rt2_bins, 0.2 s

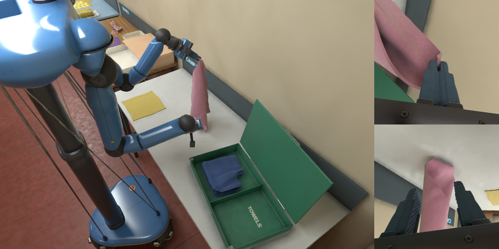R 447 -219 224, 48 42 -77, -84 46 -28, 50. L 620 3 473, 72 -25 -64, 68 11 72, 3. Base. Camera -39 -937 1111, 37 61 -70, 83 -55 -4

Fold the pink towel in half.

0 128 129 126 134 127 125 118 132 127 129 120 137 139 254 128 128 128
